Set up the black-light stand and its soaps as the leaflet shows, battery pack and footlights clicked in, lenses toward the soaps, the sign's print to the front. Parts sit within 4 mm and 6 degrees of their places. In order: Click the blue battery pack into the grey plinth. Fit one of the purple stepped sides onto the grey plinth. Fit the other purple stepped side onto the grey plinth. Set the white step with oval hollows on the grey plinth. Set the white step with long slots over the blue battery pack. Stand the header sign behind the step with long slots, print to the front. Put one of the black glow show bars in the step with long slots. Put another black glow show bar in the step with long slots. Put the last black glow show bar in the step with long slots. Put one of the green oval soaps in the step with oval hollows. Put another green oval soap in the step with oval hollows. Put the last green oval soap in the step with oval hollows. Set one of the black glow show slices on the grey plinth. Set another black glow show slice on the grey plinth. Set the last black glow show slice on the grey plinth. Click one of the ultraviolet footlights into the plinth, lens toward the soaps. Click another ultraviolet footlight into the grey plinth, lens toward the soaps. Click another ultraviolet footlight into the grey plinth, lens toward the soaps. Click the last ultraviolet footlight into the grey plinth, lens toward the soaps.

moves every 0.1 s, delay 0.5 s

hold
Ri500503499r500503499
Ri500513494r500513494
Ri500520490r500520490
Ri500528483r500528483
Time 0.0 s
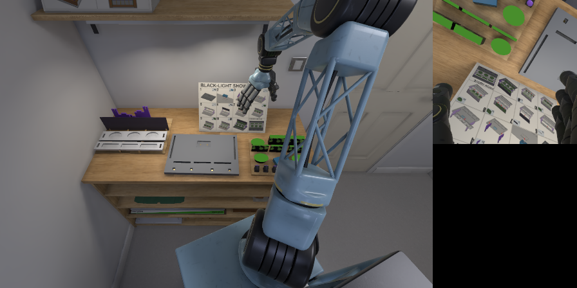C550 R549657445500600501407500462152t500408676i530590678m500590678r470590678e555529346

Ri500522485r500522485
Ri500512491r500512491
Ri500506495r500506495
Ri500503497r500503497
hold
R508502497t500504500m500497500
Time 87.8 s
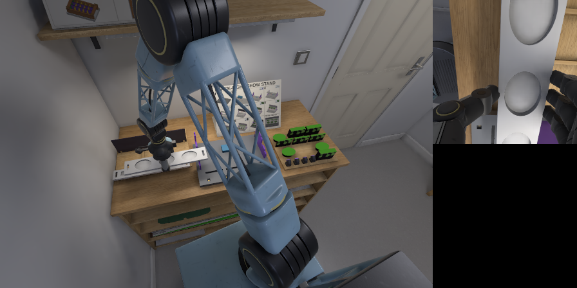C550 R439697382499600503477496597068t500481677i530572678m500572677r470572677e483530336

R554500512e533496509
R554500513
R554500513
R553501513
R552503514
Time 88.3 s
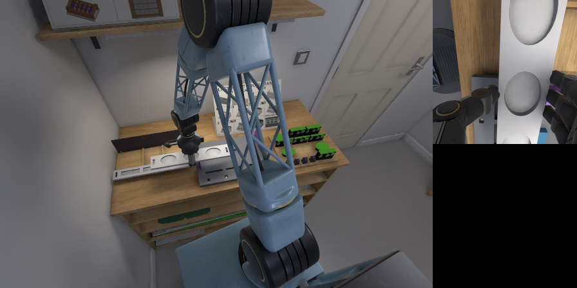C550 R468697388499600501480499598068t500481677i530572678m500572677r470572677e500527341

R550508516
R546512517
R532516513
R517518507
R506512503
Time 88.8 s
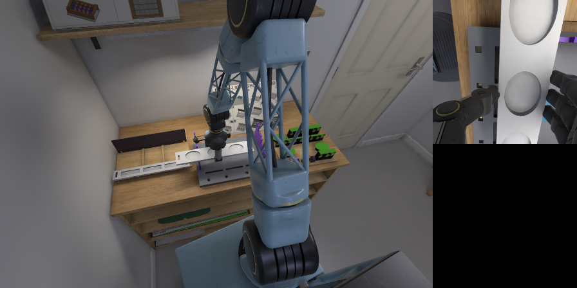C550 R498698395500600500479499598068t500481677i530572678m500572677r470572677e518526346

hold
hold
hold
hold
R500501501
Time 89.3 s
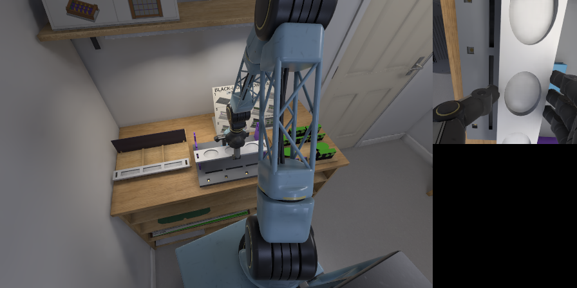C550 R518705402500600500479500598068t500481677i530572678m500572677r470572677e529532354

R500503502
R499505502
R499504501
R499502500
R500501500
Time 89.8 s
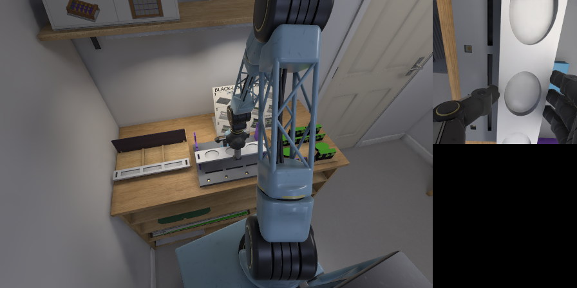C550 R519707402500600500480500598068t500481677i530572678m500572677r470572677e529532355

R500502500
R500502500
R500502499
R500503499
R500504500
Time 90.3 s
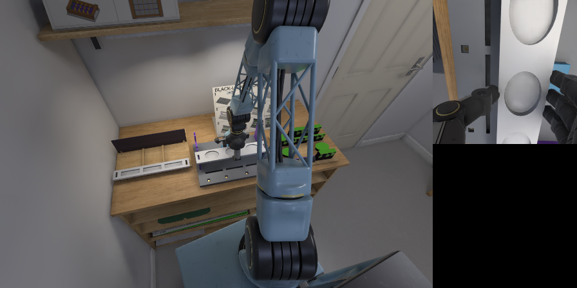C550 R518709403500600500480500598068t500481677i530572678m500572677r470572677e529534357

R500504500
R500503500
hold
hold
hold
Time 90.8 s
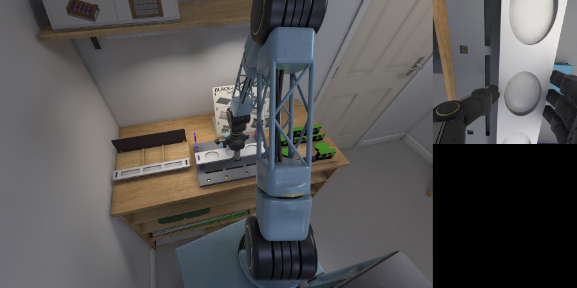C550 R518710403500600500480500598068t500481677i530572678m500572677r470572677e528535358

Rt500484499i500508500m500508500r500508500
Rt500482498
Rt500484497i500509499m500509500r500509500
R500501499t500489499i500505500
Rt500502501i500501500m500501500r500501500
Rt500506502i500498501m500498501r500498500
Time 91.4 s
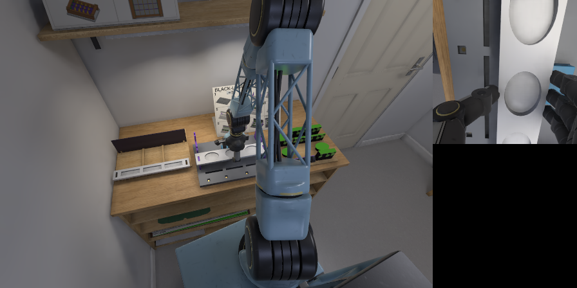C550 R518712403500600500480500598068t500481677i530572678m500572677r470572677e528536359

Rt500508501
hold
Rm500499500
Rt500502500
Rt500501500
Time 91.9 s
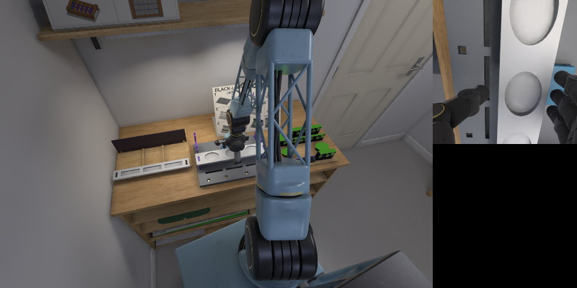C550 R518712403500600501480499598093t500465675i530581678m500581678r470581678e528536359

hold
R500498500
R500492500
R500485500
R500476500
R500469500
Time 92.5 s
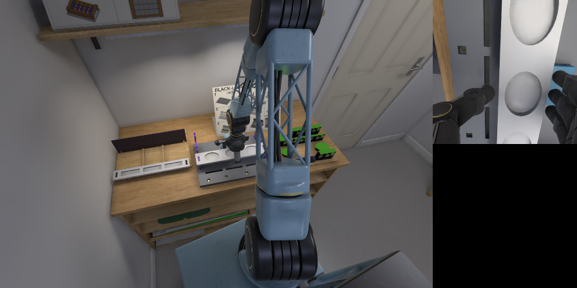C550 R518712403500600501480499598082t500473676i530579678m500578678r470579678e528536359

R500466500
R500468500
R500480500
hold
hold
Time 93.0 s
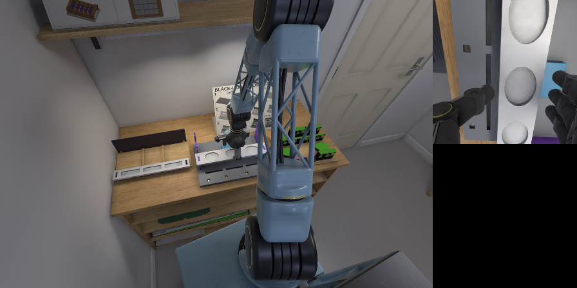C550 R518704403500600501479499598082t500473676i530579678m500578678r470579678e529532354

hold
hold
Rt500491504i500502500m500502500r500502501
Rt500470507i500506500m500506500r500506501
Rt500449504i500509500m500510500r500509501
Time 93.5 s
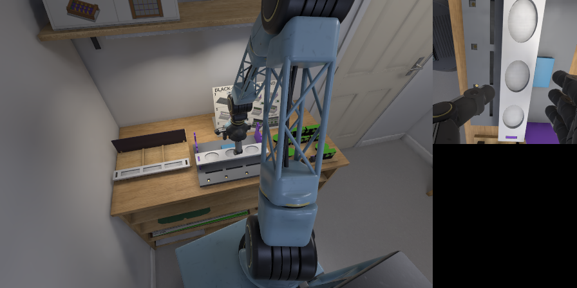C550 R518693403500600501480499598082t500473676i530579678m500578678r470579678e530525344

Rt500445497i500509500m500509500r500509500
Rm500506500
Rt500477494m500502500
Rt500490496
hold
